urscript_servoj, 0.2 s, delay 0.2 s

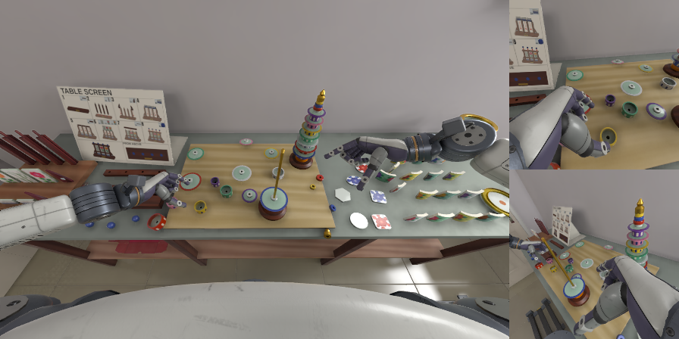R joints 26 87 -30 118 134 -50 -1, 404 -236 242, -35 66 -66, 89 46 0, 72, tips 15 -12 123, 15 105 124, 7 44 75, -10 40 67, -21 39 60. L joints 32 89 -61 136 35 -29 94, 408 233 111, 5 -58 -81, -99 -14 4, 47, tips 15 -5 125, 15 -89 125, 6 -43 75, -10 -40 66, -21 -39 60. Torso joints 675. Base. Head 0 52. Camera 125 0 599, 62 0 -79, 0 -100 0
servoj([0.4459, 1.5188, -0.5274, 2.0640, 2.3459, -0.8684, -0.0116]) # right
rq_move(64) # right
set_thumb([0.015, -0.012, 0.123]) # right
set_index([0.015, 0.105, 0.124]) # right
set_middle([0.007, 0.044, 0.075]) # right
set_ring([-0.010, 0.040, 0.067]) # right
set_little([-0.021, 0.039, 0.060]) # right
servoj([0.5519, 1.5492, -1.0724, 2.3745, 0.6152, -0.4984, 1.6434]) # left
rq_move(131) # left
set_thumb([0.015, -0.005, 0.125]) # left
set_index([0.015, -0.089, 0.125]) # left
set_middle([0.006, -0.043, 0.075]) # left
set_ring([-0.010, -0.040, 0.066]) # left
set_little([-0.021, -0.039, 0.060]) # left
set_torso([0.675])
set_base([0.000, 0.000, 0.0000])
set_head([0.0024, 0.9076])

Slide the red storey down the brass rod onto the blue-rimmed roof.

servoj([0.4467, 1.5187, -0.5271, 2.0652, 2.3436, -0.8690, -0.0094]) # right
set_index([0.015, 0.106, 0.124]) # right
servoj([0.6712, 1.8315, -1.4613, 2.3818, -0.0690, -0.3200, 2.4297]) # left
set_index([0.015, -0.089, 0.126]) # left
set_ring([-0.010, -0.040, 0.065]) # left
set_base([0.000, 0.000, 0.0001])
set_head([0.0034, 0.9076])
